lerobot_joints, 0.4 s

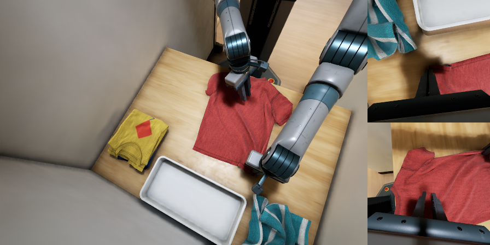R joints -8 -7 -23 110 4 -93 -44, 384 19 53, 11 29 -95, 91 -41 -2, 19. L joints 36 0 -23 53 13 -86 7, 666 131 21, 0 0 -100, -18 -98 0, 3. Torso joints 931. Camera 789 -23 812, -27 -21 -94, -31 94 -12
{"right_j1.pos": -8.1, "right_j2.pos": -6.9, "right_j3.pos": -23.3, "right_j4.pos": 110.2, "right_j5.pos": 3.8, "right_j6.pos": -93.0, "right_j7.pos": -43.9, "right_grip.pos": 15, "left_j1.pos": 35.7, "left_j2.pos": -0.2, "left_j3.pos": -22.5, "left_j4.pos": 52.5, "left_j5.pos": 12.7, "left_j6.pos": -86.2, "left_j7.pos": 7.4, "left_grip.pos": 2, "t1.pos": 930.5}

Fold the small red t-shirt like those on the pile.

{"right_j1.pos": 1.6, "right_j2.pos": -8.3, "right_j3.pos": -16.4, "right_j4.pos": 101.9, "right_j5.pos": 2.6, "right_j6.pos": -98.0, "right_j7.pos": -29.2, "right_grip.pos": 15, "left_j1.pos": 35.6, "left_j2.pos": -0.2, "left_j3.pos": -22.6, "left_j4.pos": 52.7, "left_j5.pos": 12.7, "left_j6.pos": -86.3, "left_j7.pos": 7.4, "left_grip.pos": 0, "t1.pos": 930.2}
